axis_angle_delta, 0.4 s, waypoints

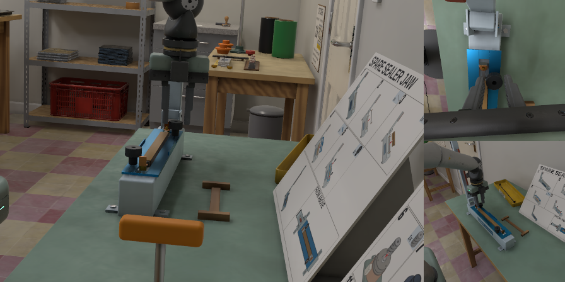R 476 155 101, 0 0 -100, 99 14 0, 31. Base. Camera 624 -1091 360, -6 97 -23, 99 8 7

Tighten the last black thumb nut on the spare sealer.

position: 0.0 0.0 -0.5; rotation: 0.00 0.00 1.00 39.2
base: 0.0 0.0 0.0
